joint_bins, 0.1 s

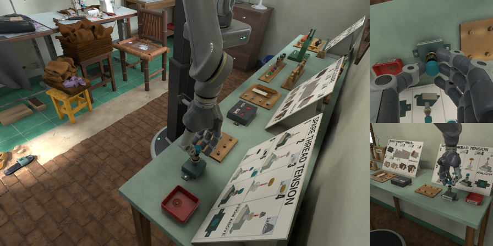R joints 67 54 34 91 -52 55 -127, 494 -418 114, 0 0 -100, -7 100 0, 22, tips 0 -22 175, 30 16 177, 0 23 179, -30 17 177. Torso joints 866. Camera 825 -748 603, -59 48 -65, 58 81 8

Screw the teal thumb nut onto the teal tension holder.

128 129 128 128 128 127 128 11 128 128 128 128 128 128 128 128 128 128 128 128 128
